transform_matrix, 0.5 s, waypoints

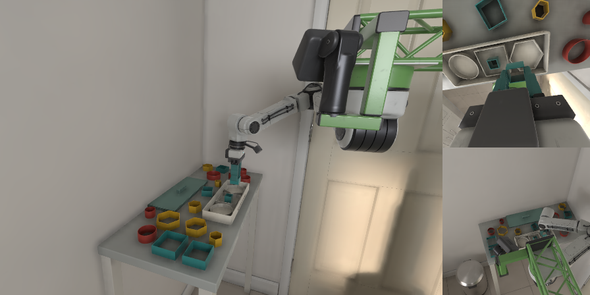R 708 -188 93, 0 -1 -100, 0 -100 1, 36. Camera 509 640 434, 30 -92 -25, -95 -32 4
matrix: 1.000 0.002 0.005 0.708 0.002 -1.000 -0.006 -0.188 0.005 0.006 -1.000 0.093; gripper: 0.036

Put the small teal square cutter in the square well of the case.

matrix: 1.000 0.003 0.004 0.716 0.003 -1.000 -0.002 -0.127 0.004 0.002 -1.000 0.075; gripper: 0.034
